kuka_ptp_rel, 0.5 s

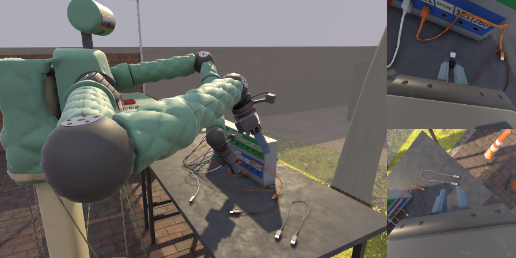R joints 129 91 -124 137 -116 86 -106, 570 -503 315, 44 -23 -87, -47 -88 0, 24. L joints 102 0 -124 110 -117 74 -46, 636 -164 79, 49 14 -86, 27 -96 -1, 13. Torso joints 717. Base. Camera 151 -1140 590, 28 92 -28, 96 -29 -2

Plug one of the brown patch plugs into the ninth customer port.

R: PTP_REL {A1 0.00, A2 0.22, A3 0.01, A4 -0.02, A5 -0.04, A6 -0.05, A7 -0.19}
L: PTP_REL {A1 -0.11, A2 3.10, A3 -2.28, A4 -4.64, A5 -2.22, A6 -7.31, A7 -10.36}
L: GRIP(0.0)
